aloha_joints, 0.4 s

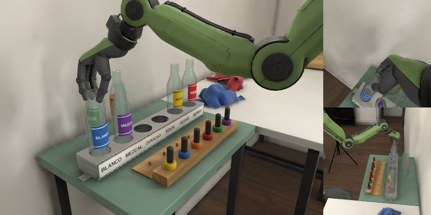R joints 31 -1 84 -77 18, 656 -135 1019, 5 20 -98, 97 -24 0, 19, tips 16 30 124, 20 66 126, 4 63 125, -12 60 122. Torso joints 844. Base. Camera 330 396 1237, 27 -88 -38, -96 -29 -1
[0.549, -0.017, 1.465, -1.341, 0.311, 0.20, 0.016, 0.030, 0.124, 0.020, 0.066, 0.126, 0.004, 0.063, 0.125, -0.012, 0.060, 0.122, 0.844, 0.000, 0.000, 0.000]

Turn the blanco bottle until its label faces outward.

[0.551, -0.018, 1.464, -1.342, 0.310, 0.05, 0.016, 0.039, 0.122, 0.020, 0.057, 0.123, 0.004, 0.063, 0.125, -0.012, 0.059, 0.122, 0.844, 0.000, 0.000, 0.000]
